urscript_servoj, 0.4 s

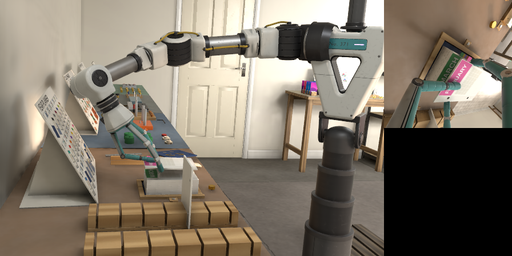R joints 84 53 -107 47 -59 97 35, 515 -404 872, -39 38 -84, -60 59 54, 88, tips 0 24 184, 57 30 201, -57 30 202. Torso joints 369. Base. Camera 1400 330 1222, -82 -54 -19, -56 82 6
servoj([1.4660, 0.9333, -1.8593, 0.8256, -1.0299, 1.6948, 0.6111])
rq_move(126)
set_thumb([0.000, 0.024, 0.184])
set_index([0.057, 0.030, 0.201])
set_middle([-0.057, 0.030, 0.202])
set_torso([0.369])
set_base([0.000, 0.000, 0.0000])

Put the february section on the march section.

servoj([1.4533, 0.9602, -1.8522, 0.8884, -1.0457, 1.6353, 0.6119])
rq_move(148)
set_thumb([0.000, 0.023, 0.184])
set_index([0.046, 0.028, 0.202])
set_middle([-0.046, 0.028, 0.202])
